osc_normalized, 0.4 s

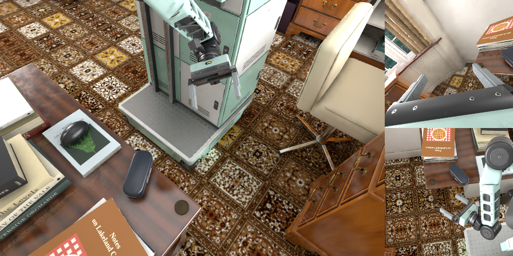R 354 387 233, 69 70 -21, 60 -70 -39, 110. Camera 718 592 674, -46 -35 -81, -64 76 3

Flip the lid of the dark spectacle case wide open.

[0.431, -0.274, -0.281, -0.177, 0.195, 0.032, -0.64]
